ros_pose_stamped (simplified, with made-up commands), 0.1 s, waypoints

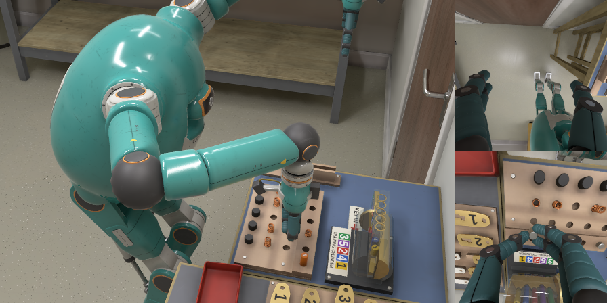R 441 -349 58, 1 -2 -100, -15 99 -2, 3, tips 0 -11 145, 12 11 146, -12 9 146. L 495 223 203, 0 0 -100, 0 -100 0, 126, tips 0 75 145, 12 -74 147, -12 -74 147. Base. Camera 492 -1180 974, -17 74 -65, 97 22 0
right_pose: {position: {x: 0.4405, y: -0.3490, z: 0.0579}, orientation: {x: -0.074, y: 0.997, z: -0.009, w: 0.004}}
right_gripper: {position: 0.0034}
right_thumb: {thumb_x: 0.0000, thumb_y: -0.0106, thumb_z: 0.1446}
right_index: {index_x: 0.0115, index_y: 0.0107, index_z: 0.1463}
right_middle: {middle_x: -0.0115, middle_y: 0.0090, middle_z: 0.1461}
left_pose: {position: {x: 0.4950, y: 0.2231, z: 0.2033}, orientation: {x: 1.000, y: 0.001, z: 0.000, w: 0.000}}
left_gripper: {position: 0.1261}
left_thumb: {thumb_x: 0.0000, thumb_y: 0.0751, thumb_z: 0.1454}
left_index: {index_x: 0.0115, index_y: -0.0741, index_z: 0.1465}
left_middle: {middle_x: -0.0115, middle_y: -0.0741, middle_z: 0.1465}
base: {forward: 0.0000, left: 0.0000, turn_left: 0.000}

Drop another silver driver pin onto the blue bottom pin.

right_pose: {position: {x: 0.4591, y: -0.3541, z: 0.1032}, orientation: {x: -0.075, y: 0.997, z: -0.010, w: 0.003}}
right_gripper: {position: 0.0000}
right_thumb: {thumb_x: 0.0000, thumb_y: -0.0058, thumb_z: 0.1427}
right_index: {index_x: 0.0115, index_y: 0.0062, index_z: 0.1448}
right_middle: {middle_x: -0.0115, middle_y: 0.0057, middle_z: 0.1447}
left_pose: {position: {x: 0.4948, y: 0.2232, z: 0.2031}, orientation: {x: 1.000, y: 0.001, z: 0.000, w: 0.000}}
base: {forward: 0.0002, left: 0.0004, turn_left: 0.000}
